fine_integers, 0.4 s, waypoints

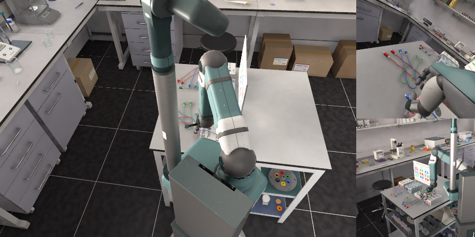R 317 382 63, -10 11 -99, 74 67 0, 12, tips 18 28 106, 18 66 107, 6 43 74. Base. Camera -366 -159 1173, 46 45 -76, 66 -75 -5
31697,38152,6279,-12212,-27447,-917,1175,1781,2800,10613,1753,6616,10729,642,4334,7397,0,0,0

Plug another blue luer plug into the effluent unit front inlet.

32148,37392,2070,-11794,-28032,-614,1234,1784,2773,10625,1752,6518,10729,641,4321,7395,-3,0,4
